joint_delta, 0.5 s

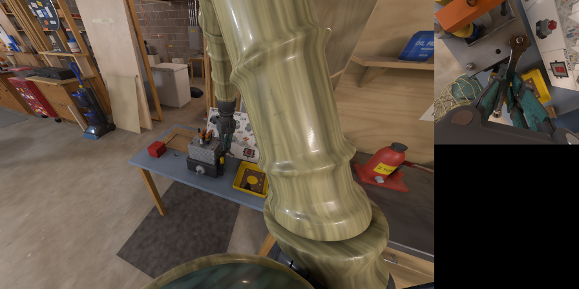R joints 151 -4 -25 119 25 -37 148, 607 -402 214, 0 -1 -100, -14 -99 1, 13. Torso joints 600. Base. Head -32 38. Camera 123 -47 681, 67 -42 -62, -53 -85 0

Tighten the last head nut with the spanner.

R520516496519492508475487 B500500501 E501500
